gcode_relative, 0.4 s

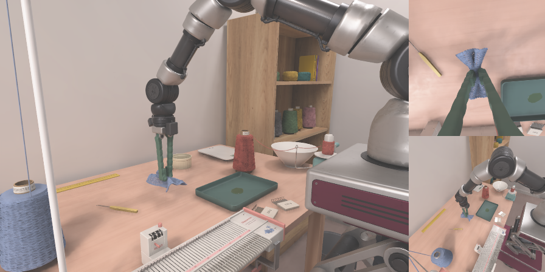R 606 180 76, 0 0 -100, 11 -99 -1, 4. Camera -29 629 361, 70 -68 -21, -70 -71 -1

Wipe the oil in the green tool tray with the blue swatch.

G91 G1 X-60.8 Y-65.6 Z15.1 A-0.2 B-0.2 C-2.9 S0.0
